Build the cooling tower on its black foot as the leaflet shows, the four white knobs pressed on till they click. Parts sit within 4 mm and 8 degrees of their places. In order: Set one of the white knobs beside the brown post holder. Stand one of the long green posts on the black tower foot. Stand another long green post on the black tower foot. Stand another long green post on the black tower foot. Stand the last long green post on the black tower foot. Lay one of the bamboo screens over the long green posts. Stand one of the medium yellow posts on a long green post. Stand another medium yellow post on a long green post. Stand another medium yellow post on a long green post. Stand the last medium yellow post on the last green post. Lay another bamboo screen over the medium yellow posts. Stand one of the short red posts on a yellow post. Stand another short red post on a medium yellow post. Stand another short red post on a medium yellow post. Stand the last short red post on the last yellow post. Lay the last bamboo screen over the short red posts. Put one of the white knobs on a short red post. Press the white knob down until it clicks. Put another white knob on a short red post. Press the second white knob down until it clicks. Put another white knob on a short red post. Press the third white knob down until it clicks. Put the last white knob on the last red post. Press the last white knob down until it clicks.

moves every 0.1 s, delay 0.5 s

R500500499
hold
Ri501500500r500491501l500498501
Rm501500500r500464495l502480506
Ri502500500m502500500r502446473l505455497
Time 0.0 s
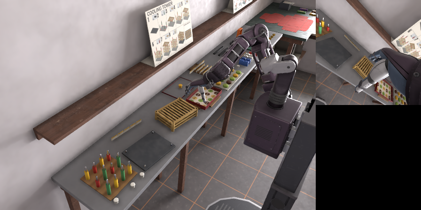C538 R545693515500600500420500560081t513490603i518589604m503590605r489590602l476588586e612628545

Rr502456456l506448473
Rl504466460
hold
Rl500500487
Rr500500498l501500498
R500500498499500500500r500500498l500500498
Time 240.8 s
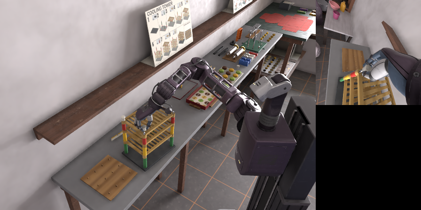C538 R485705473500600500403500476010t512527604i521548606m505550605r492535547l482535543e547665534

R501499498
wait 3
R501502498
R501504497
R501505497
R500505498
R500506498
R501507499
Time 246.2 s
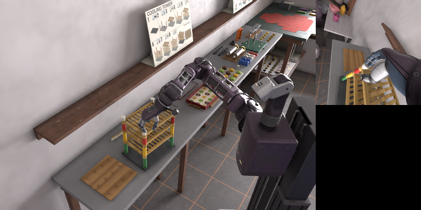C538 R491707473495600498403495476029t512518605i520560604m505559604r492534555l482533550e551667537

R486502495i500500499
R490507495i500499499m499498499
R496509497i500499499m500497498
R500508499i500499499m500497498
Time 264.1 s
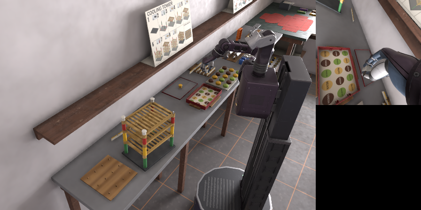C538 R578728633501600501401501487010t513526605i520548605m505550605r491536547l482535543e668696638

R467485446500484500500
R468485446499485500500e434482501
R470485445499486500500e434480495
R472486444500486501500e437480490
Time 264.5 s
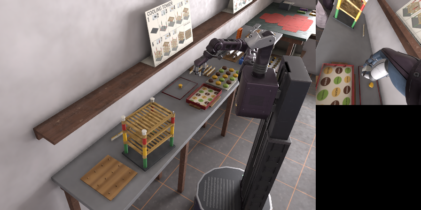C538 R564722615500600500407501464010t513526605i520548605m505550605r491536547l482535543e648692648

R474487443500487501500e437483484
R475487443500488501500e439484479
R477487442499489500500e442484474
R479487441499489500500e445484469
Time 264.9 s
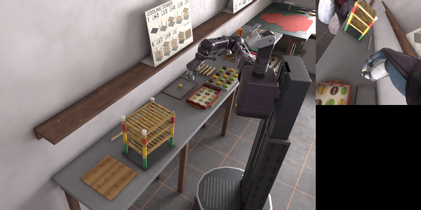C538 R553717598501600501415501448010t512526604i519547605m505550605r491536547l482535543e622687651

R480487441500490500500
R480487441500491501500
R481488441500491501500
R481488440499490501500i500496499m500491496
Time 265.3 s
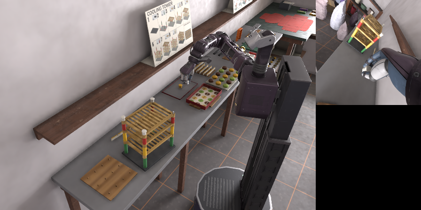C538 R541712574500600501427501432010t512526604i519547605m505550605r491536547l482535543e598679646

R481488441499491500500e464489452
R481488441499491500500e468489449
R481488441500491501500
R481489442500491501500
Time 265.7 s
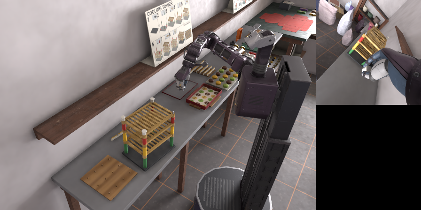C538 R534707555501600501435501424010t512526604i519547605m505550605r491536547l482535543e577673632

R483494449500492501500
R487502458500493501500
R492509474
R496512487499498501500
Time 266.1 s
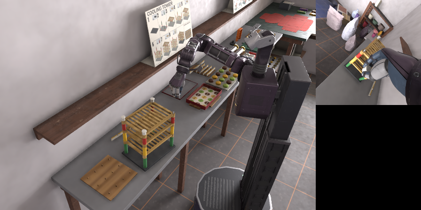C538 R527703532501600500445501417010t512526604i520547605m505550605r491536547l482535543e562669614

R499511496
R501507499
R501504500
hold
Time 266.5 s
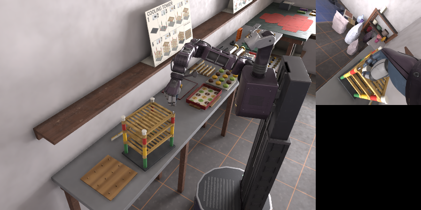C538 R520701513500600501454501411010t512526604i520547605m505550605r491536547l482535543e554668595

hold
R501499499
hold
hold
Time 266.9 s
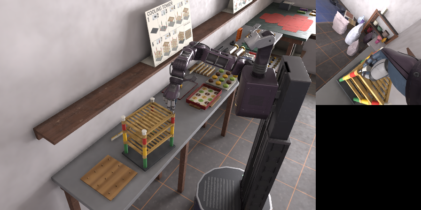C538 R519705509500600500456500410010t512526604i520547605m505550605r491536547l482535543e552671592

hold
R503500499
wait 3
R502501499
R503503498
R503505498
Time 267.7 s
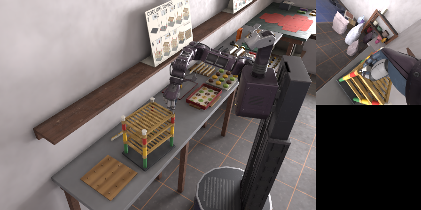C538 R519705509500600500456500410010t512526604i520547605m505550605r491536547l482535543e552671592

R502506498e500499500
R501506498
R501506499
R501508499
R501509500t501512497i498496499
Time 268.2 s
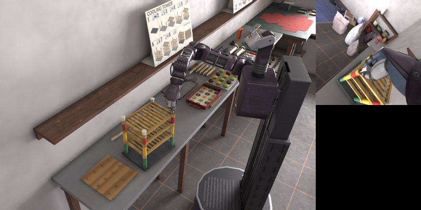C538 R520706509500600500456500410010t512526604i520547605m505550605r491536547l482535543e552671592

hold
R501503499
hold
hold
